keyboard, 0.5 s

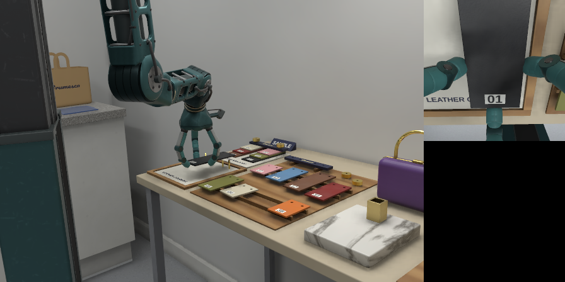R -54 340 1142, 1 100 0, 14 -1 -99, 60, tips 0 -38 152, 34 20 153, -32 19 152. Base. Camera 1193, -1 24 97, 100 4 0

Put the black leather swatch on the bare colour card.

> a2 s1 x15
